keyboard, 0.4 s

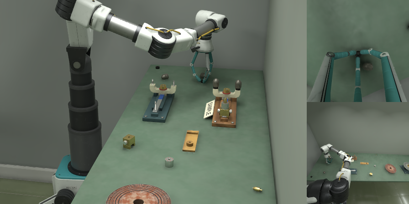R 232 781 2054, 0 100 0, -23 0 97, 16, tips 0 -13 199, 13 8 199, -13 8 199. Base. Camera 795, 0 40 92, 100 1 0

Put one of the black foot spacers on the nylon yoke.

> r5 s1 x16 thumb 0 2 -1 index -2 -1 -1 middle 3 -1 -2
